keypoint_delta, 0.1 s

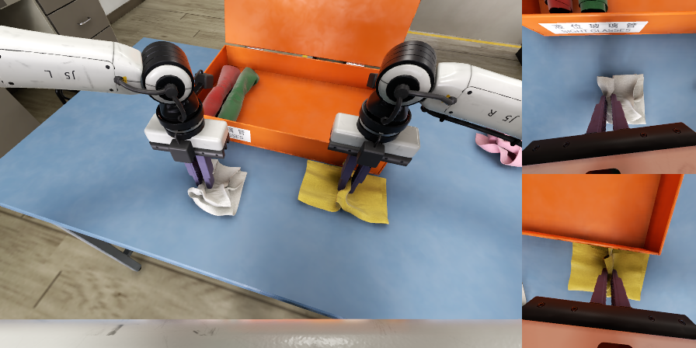R 183 437 278, 0 100 0, 96 0 -29, 9. L -123 445 294, 0 100 1, 99 0 -17, 12. Base. Head 0 55. Camera 460, 0 82 57, 100 0 0

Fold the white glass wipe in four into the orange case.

R500489499504499499495499501 L500504500494500499506500498 B500500500
